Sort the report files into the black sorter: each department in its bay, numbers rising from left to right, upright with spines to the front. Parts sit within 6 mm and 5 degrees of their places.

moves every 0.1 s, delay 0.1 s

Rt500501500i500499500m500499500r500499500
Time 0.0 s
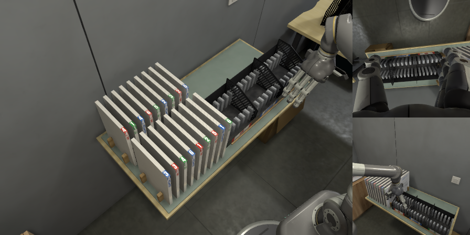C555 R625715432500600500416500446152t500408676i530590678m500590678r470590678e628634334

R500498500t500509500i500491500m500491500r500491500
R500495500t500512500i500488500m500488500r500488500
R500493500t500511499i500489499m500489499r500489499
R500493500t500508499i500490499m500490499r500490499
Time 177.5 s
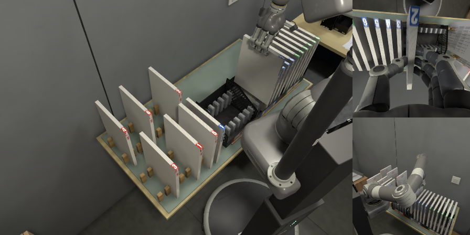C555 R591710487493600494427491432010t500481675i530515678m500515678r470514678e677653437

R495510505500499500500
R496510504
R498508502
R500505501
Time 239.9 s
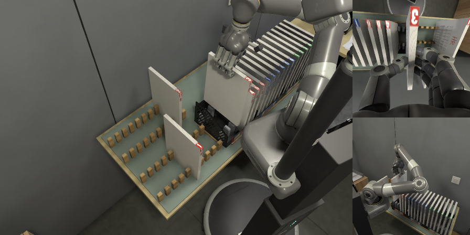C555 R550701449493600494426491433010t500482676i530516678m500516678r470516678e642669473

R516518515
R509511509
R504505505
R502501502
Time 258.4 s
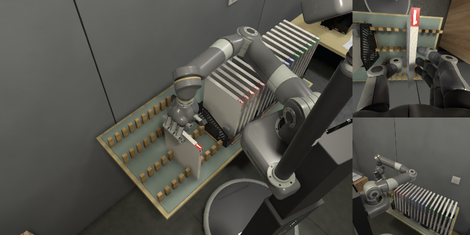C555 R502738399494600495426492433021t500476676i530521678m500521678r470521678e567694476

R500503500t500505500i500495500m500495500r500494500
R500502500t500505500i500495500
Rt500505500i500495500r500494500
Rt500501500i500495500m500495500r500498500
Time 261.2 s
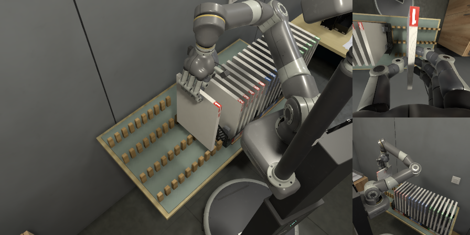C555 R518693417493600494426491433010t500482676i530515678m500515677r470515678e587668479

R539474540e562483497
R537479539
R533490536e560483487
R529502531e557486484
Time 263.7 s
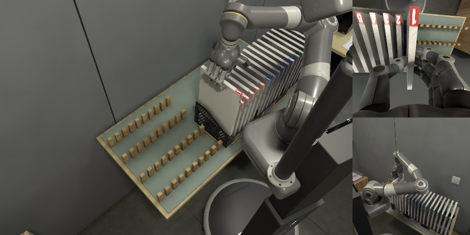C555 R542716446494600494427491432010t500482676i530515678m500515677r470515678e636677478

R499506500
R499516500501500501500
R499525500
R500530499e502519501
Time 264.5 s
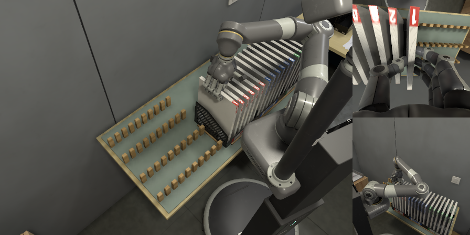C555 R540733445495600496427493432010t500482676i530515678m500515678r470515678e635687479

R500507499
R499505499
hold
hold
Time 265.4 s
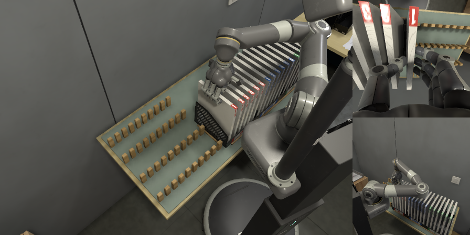C555 R540737444496600497427495432013t500479676i530516678m500516678r470516678e634688479

Rt500498500
Rt500498500
Rt500498500
R500499500
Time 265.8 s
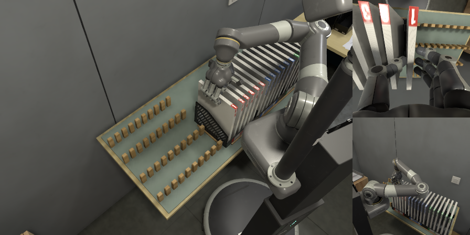C555 R540737444496600497427495432018t500478675i530520678m500519678r470519678e634687479

R500493500t500498501
R500485500
R501479500e500490499
R501480500t500501500i500501500m500501500r500502500e499490499
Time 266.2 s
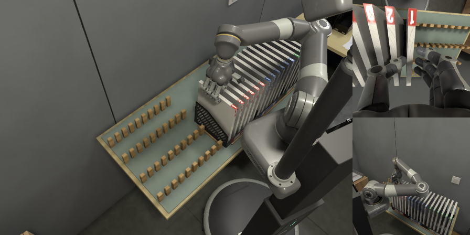C555 R540733444496600496427494432020t500476676i530520678m500519678r470519678e634686479

R500483500t500501500e499493500
R500488500
Ri500501500m500501500
hold
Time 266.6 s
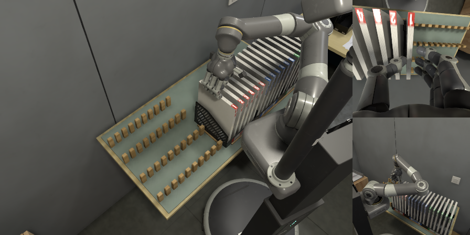C555 R540726444496600496427494432020t500477676i530520678m500520678r470521678e633682479

hold
Rt500499500
hold
R500496500t500491500i500509500m500509500r500508500
R502490500t500483500i500517500m500517500r500517500
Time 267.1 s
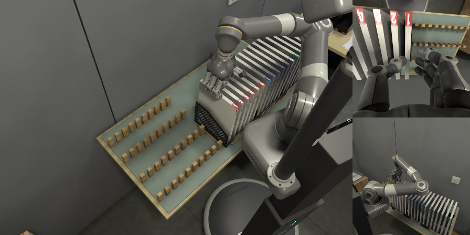C555 R540726444496600496427494432021t500476676i530521678m500521678r470521678e633682479

R505479499t500480500i500519500m500520500r500519500
R508466497i500515500m500515500r500515500e504482496
R510458497e504477494
R510455497e505474493
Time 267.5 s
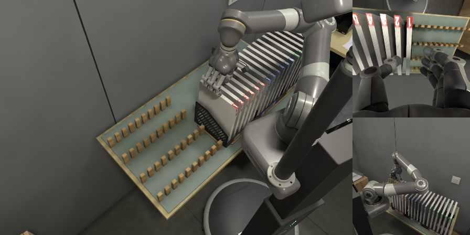C555 R542717444495600496427494432057t500459676i530539678m500539678r470539678e634677478

R509458497e504473492
R508465497e504476492
R506475498e503483494
R503486499
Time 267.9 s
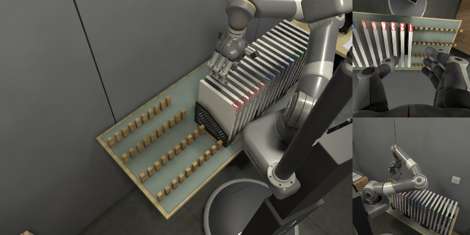C555 R546699443495600496427494432063t500456676i530542678m500542678r470542678e637666474

R501494500
R500498500
hold
hold
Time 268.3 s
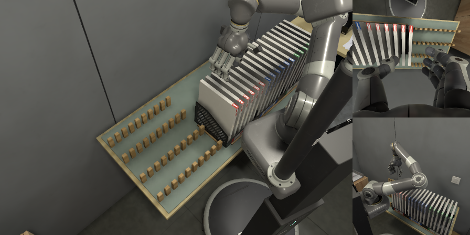C555 R547695442496600496427494432063t500456676i530542678m500542678r470542678e637663473

hold
hold
hold
hold
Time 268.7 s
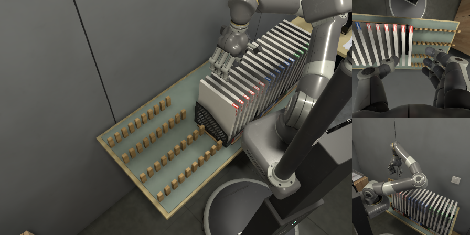C555 R547695442496600496427494432063t500456676i530542678m500542678r470542678e637663474

hold
hold
hold
hold
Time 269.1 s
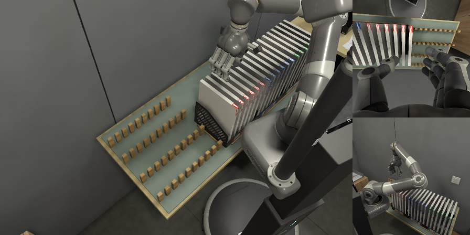C555 R547695442496600496427494432063t500456676i530542678m500542678r470542678e637663473

done
